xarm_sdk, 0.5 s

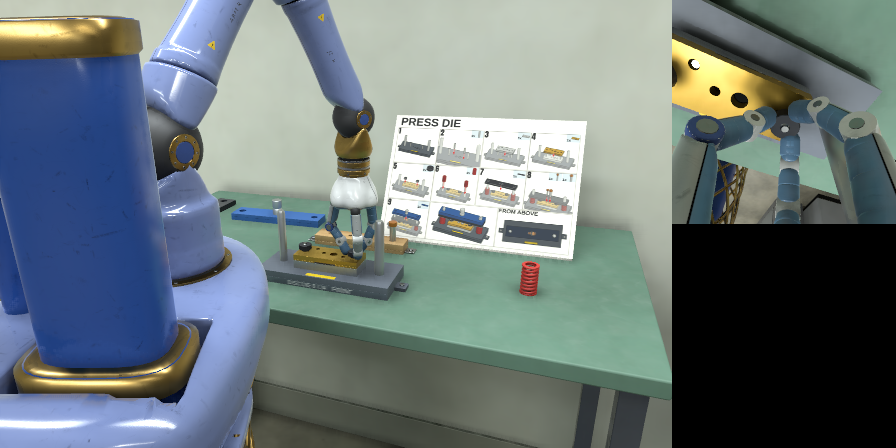R 309 -256 69, -1 1 -100, -44 -90 -1, 17, tips 0 -16 146, 17 3 145, -11 13 146. Base. Camera -652 -259 469, 94 3 -34, 3 -100 -3
arm.set_servo_cartesian([308.9, -256.5, 68.7, -179.5, 0.6, -25.9])
arm.set_gripper_position(104)
arm.move_thumb(0.0, -15.9, 145.7)
arm.move_index(17.5, 2.7, 145.1)
arm.move_middle(-10.6, 12.8, 145.6)
base.move(0.0, 0.0, 0.0)

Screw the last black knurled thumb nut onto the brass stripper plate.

arm.set_servo_cartesian([308.5, -256.9, 69.2, -179.6, 0.6, -26.2])
arm.set_gripper_position(153)
arm.move_thumb(0.0, -21.2, 146.1)
arm.move_index(21.7, 5.8, 145.4)
arm.move_middle(-15.7, 15.3, 146.0)
